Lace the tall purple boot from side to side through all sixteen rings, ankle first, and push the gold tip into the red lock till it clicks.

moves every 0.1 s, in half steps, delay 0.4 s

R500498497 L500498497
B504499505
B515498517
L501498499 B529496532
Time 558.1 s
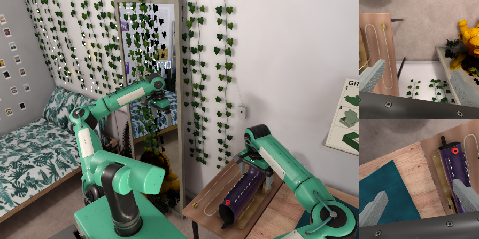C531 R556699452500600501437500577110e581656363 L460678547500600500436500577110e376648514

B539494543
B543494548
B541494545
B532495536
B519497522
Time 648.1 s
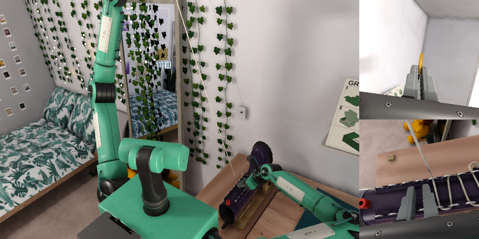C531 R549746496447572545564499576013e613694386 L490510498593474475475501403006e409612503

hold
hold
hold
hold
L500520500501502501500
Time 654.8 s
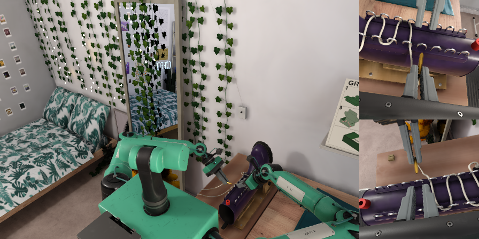C531 R549746496447572545565499576013e613694386 L536752508557567453436501423006e413699535

R499500499497500497500 L501500496501500501500
R499502499493500493500 L504504493
R497506500490500487500 L510504490
R497510500487500485500 L513504487
R496510501487500485500 L515502484
R494510503489500486500 L517498483
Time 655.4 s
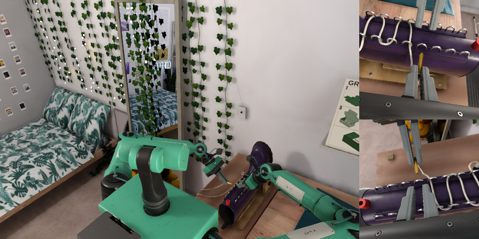C531 R549747496449574543564500576013e612693387 L537753508557568454436501423006e414699535

R494510503491500489500e488478533 L515494484
R493512502496500493500e490486524 L515494484
R493510502e493500516 L513496487
R496508501e494512511 L510496490
R499502501500500500500
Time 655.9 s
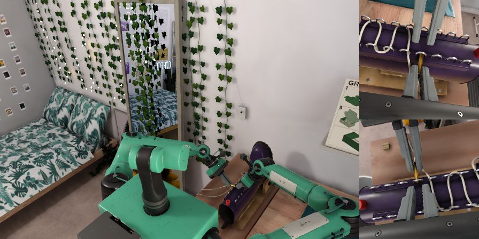C531 R548750497459584535564500577013e610686395 L541753504557568454436501423006e418699535

hold
hold
hold
hold
R500498497
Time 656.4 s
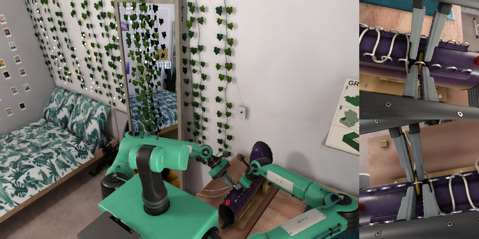C531 R547752498460585534564500577013e609687397 L543753502557568454436501423006e420699535

hold
L501496499
hold
hold
hold
hold
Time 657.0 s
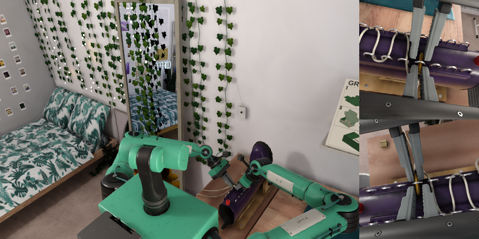C531 R547752498460585534564499577013e609687397 L543753503557568454436501423006e420699535

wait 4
R500498497500500500487
hold
hold
hold
R499498499 L497498497501500501510
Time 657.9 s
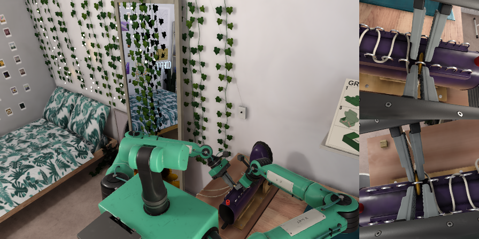C531 R547752498460585534564500577006e609687397 L543753503557568454436501423006e421698535

L497498497500500500507
L499498499500500500500
hold
R501498496 L499492499
R507496490 L499480499501500501500
R513496487 L500468497504500504500
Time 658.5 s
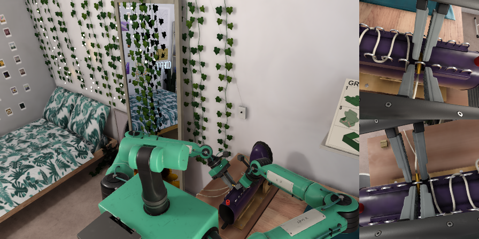C531 R547752498460585534564500576006e609687397 L543753502557568454436501423013e420698535

R514494486 L507466490506500506500
R514494486501500501500 L515472481507500507500
R514488486507500507500 L520484480507500510500
R513486487511500514500 L520494483507500510500
R508486489513500515500 L517506486507500507500
